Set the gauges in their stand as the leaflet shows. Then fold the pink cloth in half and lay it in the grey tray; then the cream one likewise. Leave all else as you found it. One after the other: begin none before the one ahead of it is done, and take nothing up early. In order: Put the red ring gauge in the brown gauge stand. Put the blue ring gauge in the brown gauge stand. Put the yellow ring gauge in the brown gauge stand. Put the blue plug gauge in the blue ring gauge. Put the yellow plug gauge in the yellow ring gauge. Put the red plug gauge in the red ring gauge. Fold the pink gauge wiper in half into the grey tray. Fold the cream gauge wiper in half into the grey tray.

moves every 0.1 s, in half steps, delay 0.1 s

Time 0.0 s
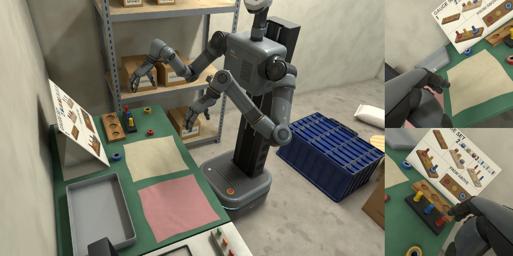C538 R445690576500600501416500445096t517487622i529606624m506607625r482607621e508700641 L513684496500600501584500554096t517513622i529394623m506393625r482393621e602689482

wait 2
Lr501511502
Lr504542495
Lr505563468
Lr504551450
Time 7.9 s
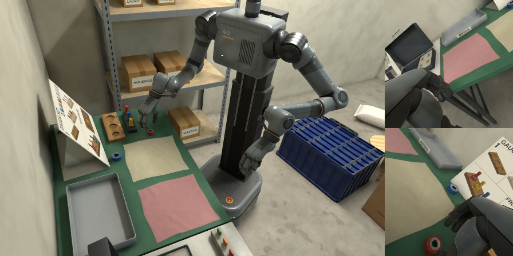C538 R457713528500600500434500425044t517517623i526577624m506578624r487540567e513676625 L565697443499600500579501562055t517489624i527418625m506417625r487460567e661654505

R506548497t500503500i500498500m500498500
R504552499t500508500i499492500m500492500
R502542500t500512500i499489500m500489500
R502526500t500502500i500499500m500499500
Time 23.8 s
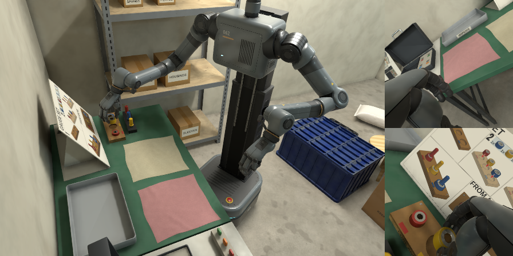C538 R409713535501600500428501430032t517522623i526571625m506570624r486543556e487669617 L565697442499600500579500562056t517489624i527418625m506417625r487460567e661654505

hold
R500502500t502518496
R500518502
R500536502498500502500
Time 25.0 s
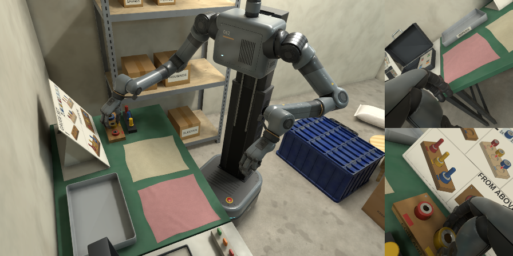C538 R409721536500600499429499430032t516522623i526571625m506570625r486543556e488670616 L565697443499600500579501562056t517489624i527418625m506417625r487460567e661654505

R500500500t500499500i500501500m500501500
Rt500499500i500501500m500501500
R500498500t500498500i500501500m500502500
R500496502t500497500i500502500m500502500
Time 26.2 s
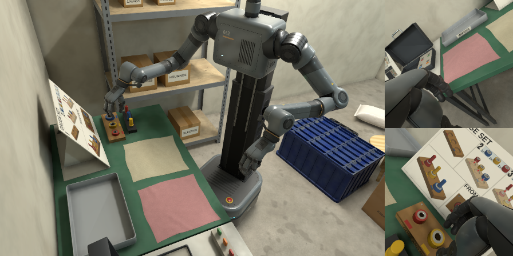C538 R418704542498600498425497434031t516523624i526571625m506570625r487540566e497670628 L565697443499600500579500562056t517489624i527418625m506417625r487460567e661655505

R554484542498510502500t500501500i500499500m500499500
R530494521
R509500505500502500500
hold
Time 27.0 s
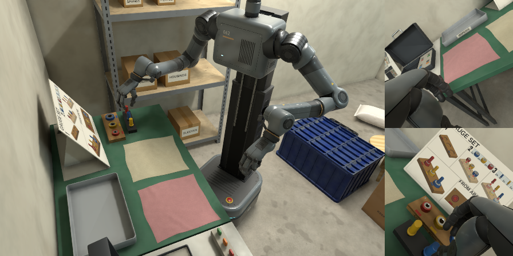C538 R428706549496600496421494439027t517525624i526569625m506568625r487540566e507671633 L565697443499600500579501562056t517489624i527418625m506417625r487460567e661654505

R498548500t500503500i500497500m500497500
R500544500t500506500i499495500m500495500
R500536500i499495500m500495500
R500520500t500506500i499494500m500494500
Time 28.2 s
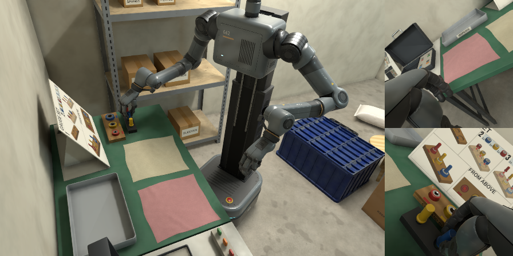C538 R428716550495600496421494439009t516534624i525560625m506558624r487540564e509672632 L565697443499600500579501562056t517489624i527418625m506417625r487460567e661655505

R500470500m500495498r500500497
R500444500r500500497
R500430500
R496426501t502516495i499490497m500494498r500500497
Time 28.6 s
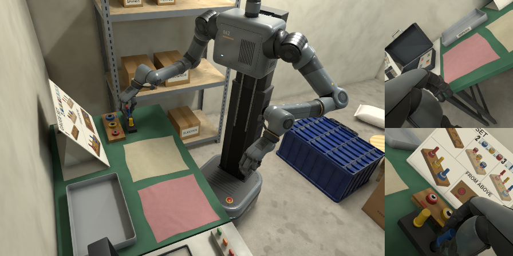C538 R428708550495600496421494439008t516534624i525560625m506557624r487540561e507671633 L565697443499600500579501562056t517489624i527418625m506417625r487460567e661654505

R492424501t503518494i499489496m500493497
R486426502t503520494i499488496r500501498
R468428503
R452436506r500501499
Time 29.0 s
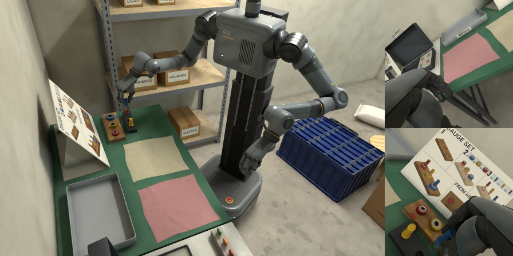C538 R425692550495600496421494439008t516534624i525560625m506557624r487541558e500669632 L565697443499600500579501562056t517489624i527418625m506417625r487460567e661654505

R431470510t503519493r500501499
R415512510500502500500
R422552509
R441576508i499487495r500501499
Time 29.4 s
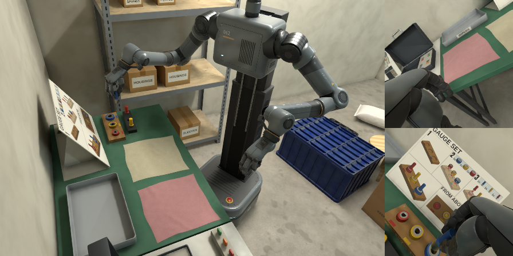C538 R407691552496600497420495440008t516535624i525561625m506557624r487542557e491667628 L565697443499600500579501562056t517489624i527418625m506417625r487460567e661654505

R463578506
R480562503
R494536501
hold
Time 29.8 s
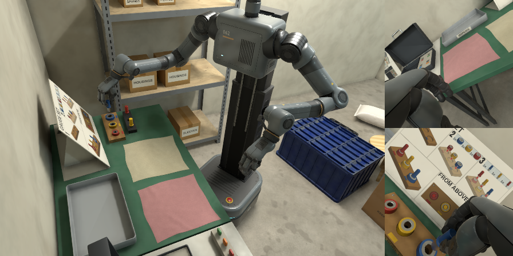C538 R402704553496600497420495440008t516535624i525560625m506557624r486543556e491668626 L565697443499600500579501562056t517489624i527418625m506417625r487460567e661654505

R500502500
hold
R500502500
R500510500
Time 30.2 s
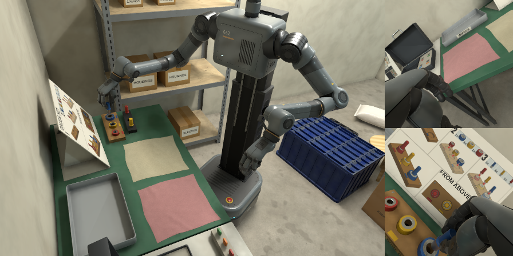C538 R402705553495600497420494440008t516535624i525560625m506557624r486543556e491668626 L565697443499600500579501562056t517489624i527418625m506417625r487460567e661654505

R500522498
R502524498498500498500
R502520498
R500518500
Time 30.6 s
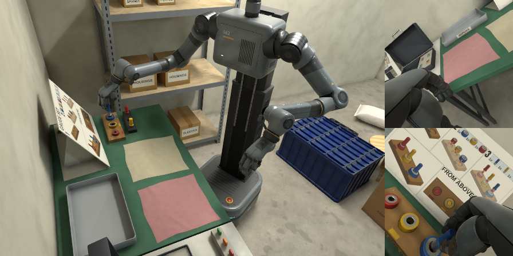C538 R402709553496600496420494440008t516535624i525560625m506557624r486543556e492669625 L565697443499600500579501562056t517489624i527418625m506417625r487460567e661654505

R500518500
R500520500
R500522500
R500514500
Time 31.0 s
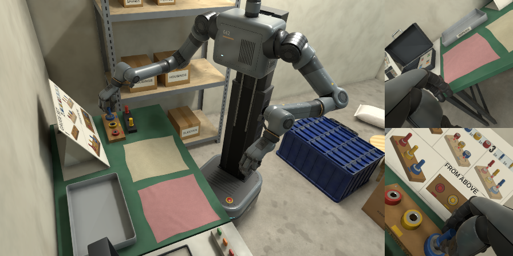C538 R402713553496600496420494440008t516534624i525560625m506557624r486543556e492669624 L565697443499600500579501562056t517489624i527418625m506417625r487460567e661654505

hold
hold
Rt503514495i499490497m500495498
R500498500t501505499i500497499m500498499
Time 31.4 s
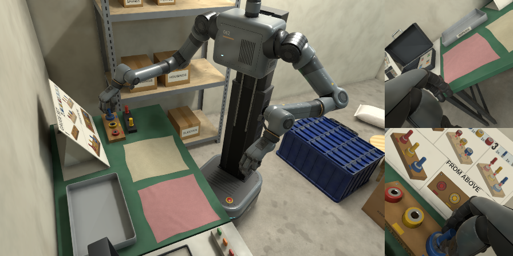C538 R402714553496600496420494440008t516534624i525560625m506557624r486543556e492669624 L565697443499600500579501562056t517489624i527418625m506417625r487460567e661654505

Rt500499500i500501500m500501500
R500496500t500499500i500501500m500502500
Rt500499500i500502500m500502500
R500492502t500498500i500502500m500502500
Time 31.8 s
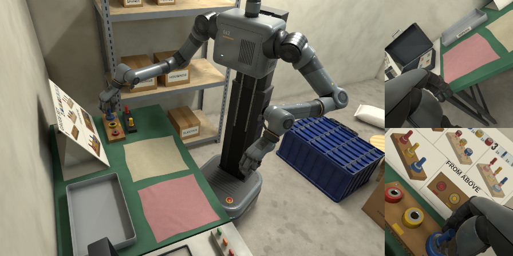C538 R402714553496600496420494440012t516532624i525563625m506559624r486543556e492669624 L565697443499600500579501562056t517489624i527418625m506417625r487460567e661654505

R500468502t500495500i500505500m500506500r500499502
R506446497t500492499i501507499m500509500r500499505
R522442488t501494499i500504499r500498506
R543452477t501497500r500498506
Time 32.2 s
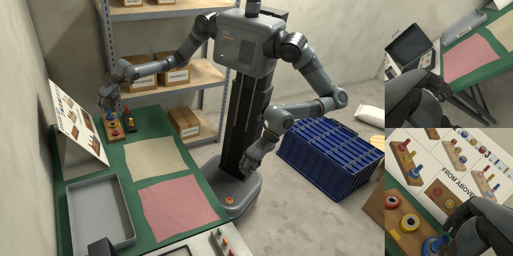C538 R404705552496600496420494440026t516525623i525569625m506567624r487541561e492668626 L565697443499600500579501562056t517489624i527418625m506417625r487460567e661654505

R567474464502498500500r500499505
R585492453502496500500r500500504
R591500450
R589500450500498500500
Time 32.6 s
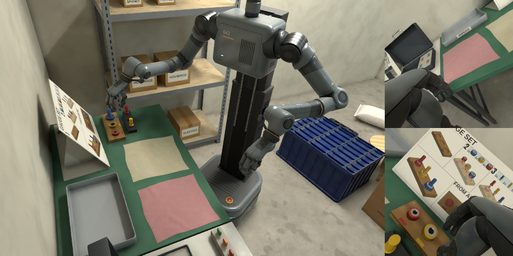C538 R421701542496600496421494438028t517524624i525569624m506569624r487540566e499672625 L565697443499600500579501562056t517489624i527418625m506417625r487460567e661655505

R576500459500496500500
R555502468
R530502483
R509500494
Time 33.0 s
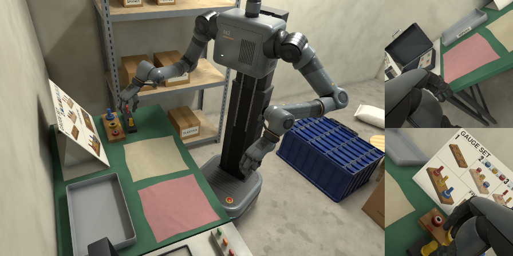C538 R433701535495600496422494437028t517524624i525569624m506569624r487540566e504674624 L565697443499600500579501562056t517489624i527418625m506417625r487460567e661654505

hold
hold
hold
R500520500
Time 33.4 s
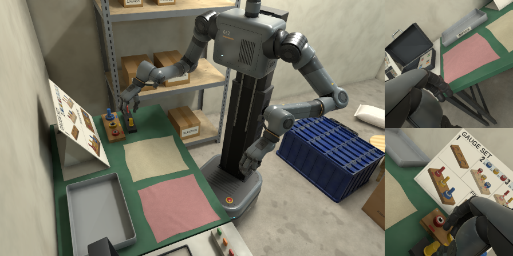C538 R433701535496600496422494437028t517524624i525569624m506569624r487540566e504674624 L565697443499600500579501562056t517489624i527418625m506417625r487460567e661654505

R498542502
R498550502
R500548500t500504500i500498500m500497500
R500542500t500506500i500496500m500495500
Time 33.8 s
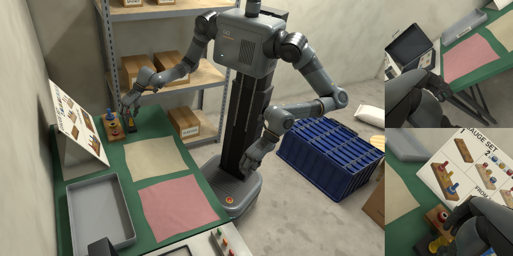C538 R433711535496600496423494437026t517525624i525568624m506568624r487540566e506675624 L565697443499600500579501562056t517489624i527418625m506417625r487460567e661654505

R500534502t500506500m500495500
R500520500t500505500i500496500m500495500
Rt500505500i500496500m500495500
Rt500505500i500496500m500495500
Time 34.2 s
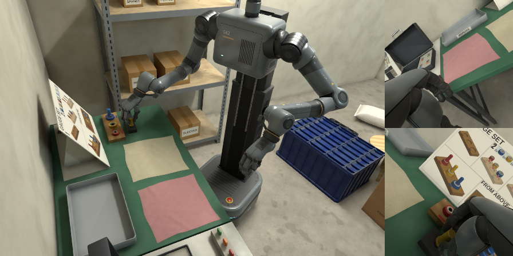C538 R433716536496600496422494437014t517532624i525563624m506561625r487540566e507675624 L565697443499600500579501562056t517489624i527418625m506417625r487460567e661654505

Rt500505500i500496500m500495500
Rt500504499i500499500m500499500
Rt501511497i500496499m500496498r500500498
Rt502517493i499493497m500493496r500500497
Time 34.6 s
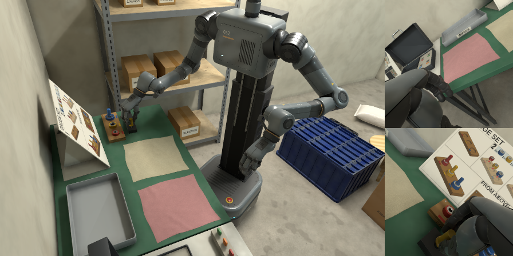C538 R433715536496600496422494437010t517534624i525562625m506560625r487540566e507675624 L565697443499600500579501562056t517489624i527418625m506417625r487460567e661654505

Rt502518493i499491497m500492496
R500494500t502518493i499489496m500491496r500500497
R500472500t502517494r500500497
R496450501r500500497
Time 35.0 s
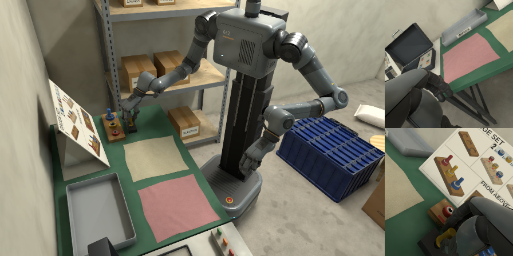C538 R433713535496600496422494437008t517536623i525562625m506558624r487540562e507675624 L565697443499600500579501562056t517489624i527418625m506417625r487460567e661655505

R474448500r500500497
R447458501
R425476501r500501497
R411492499
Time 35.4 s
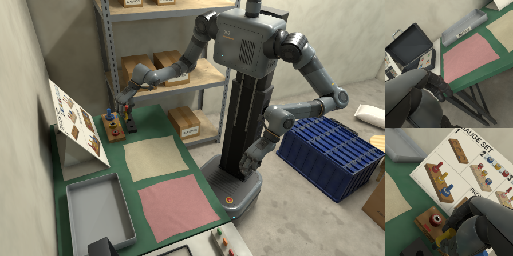C538 R423704536496600496423494437008t517536623i525562624m506558624r487541559e498673621 L565697443499600500579501562056t517489624i527418625m506417625r487460567e661654505

R419498500500502500500
R439498500r500501499
R470498501
R492498499
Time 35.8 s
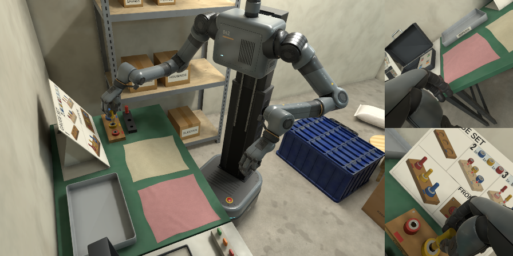C538 R409704536496600496422495438008t517536623i525562624m506558624r487542557e490671617 L565697443499600500579501562056t517489624i527418625m506417625r487460567e661654505

R500498500
hold
R500502500
R500510502496500501500
